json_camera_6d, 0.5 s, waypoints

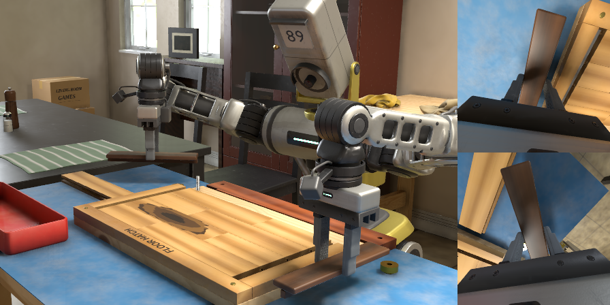R -186 0 1476, -1 97 23, 6 -23 97, 41. L 157 159 895, -1 97 23, -65 -18 73, 41. Base. Camera 1287, 1 -97 -23
{"right": {"position": [-0.186, 0.000, 1.476], "rotation": [-0.998, -0.025, 0.059, 0.064, -0.233, 0.970], "gripper": 0.041}, "left": {"position": [0.157, 0.159, 0.895], "rotation": [-0.757, 0.146, -0.637, -0.653, -0.183, 0.734], "gripper": 0.041}, "base": [0.000, 0.000, 0.000]}

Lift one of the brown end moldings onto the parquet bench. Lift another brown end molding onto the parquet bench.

{"right": {"position": [-0.187, 0.039, 1.499], "rotation": [-0.998, -0.024, 0.064, 0.067, -0.235, 0.970], "gripper": 0.031}, "left": {"position": [0.156, 0.191, 0.902], "rotation": [-0.757, 0.145, -0.637, -0.654, -0.183, 0.734], "gripper": 0.031}, "base": [0.000, 0.000, 0.000]}
